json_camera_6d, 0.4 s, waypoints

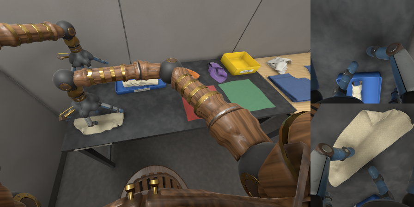R -337 75 686, 0 58 82, -19 -80 57, 54, tips 0 -37 178, 145 0 158, 0 37 179, -146 0 157. L -437 -191 812, 0 58 81, -80 -49 34, 36, tips 0 28 179, 146 0 158, 0 -28 179, -144 0 159. Base. Head -10 54. Camera 654, 0 -58 -81
{"right": {"position": [-0.337, 0.075, 0.686], "rotation": [-0.983, 0.150, -0.109, -0.186, -0.802, 0.568], "gripper": 0.054, "thumb": [0.000, -0.037, 0.178], "index": [0.145, 0.000, 0.158], "middle": [0.000, 0.037, 0.179], "ring": [-0.146, 0.000, 0.157]}, "left": {"position": [-0.437, -0.191, 0.812], "rotation": [-0.594, 0.652, -0.471, -0.804, -0.485, 0.344], "gripper": 0.036, "thumb": [0.000, 0.028, 0.179], "index": [0.146, 0.000, 0.158], "middle": [0.000, -0.028, 0.179], "ring": [-0.144, 0.000, 0.159]}, "base": [0.000, 0.000, 0.000], "head": [-0.172, 0.942]}

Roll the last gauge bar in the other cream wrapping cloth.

{"right": {"position": [-0.337, 0.081, 0.695], "rotation": [-0.983, 0.150, -0.109, -0.186, -0.802, 0.568], "gripper": 0.053, "thumb": [0.000, -0.037, 0.178], "index": [0.145, 0.000, 0.158], "middle": [0.000, 0.037, 0.179], "ring": [-0.146, 0.000, 0.157]}, "left": {"position": [-0.437, -0.191, 0.812], "rotation": [-0.595, 0.652, -0.470, -0.804, -0.486, 0.344], "gripper": 0.036, "thumb": [0.000, 0.028, 0.178], "index": [0.146, 0.000, 0.158], "middle": [0.000, -0.028, 0.179], "ring": [-0.146, 0.000, 0.158]}, "base": [0.000, 0.000, 0.000], "head": [-0.172, 0.942]}
